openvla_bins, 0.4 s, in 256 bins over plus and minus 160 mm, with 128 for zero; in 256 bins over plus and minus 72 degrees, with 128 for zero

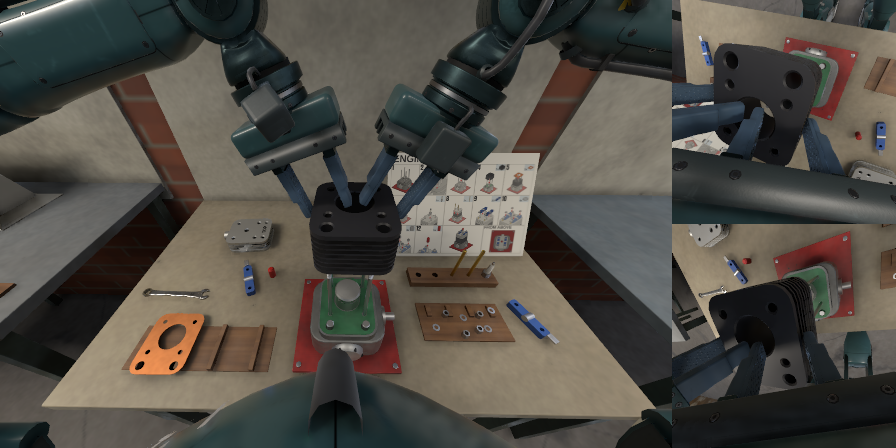R 65 -30 297, -39 68 62, 92 32 22, 44. L -14 -30 300, 36 72 60, -93 25 26, 45. Base. Head 0 41. Camera 527, 0 -75 -66

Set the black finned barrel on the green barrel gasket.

129 132 127 128 128 128 78 128 133 126 128 128 128 79 128 128 128 128 128
